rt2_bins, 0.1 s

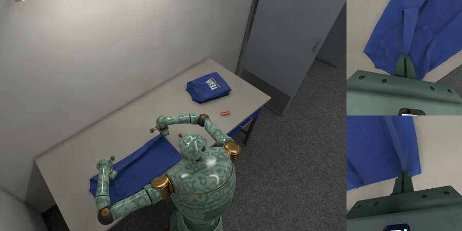R 570 22 857, 10 2 -100, 98 17 10, 3. L 402 485 904, 10 2 -99, -82 -57 -10, 3. Base. Camera -379 385 2342, 57 -28 -77, -47 -88 -3

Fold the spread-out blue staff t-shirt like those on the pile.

0 127 128 127 128 128 128 243 125 127 122 128 126 133 255 128 128 128
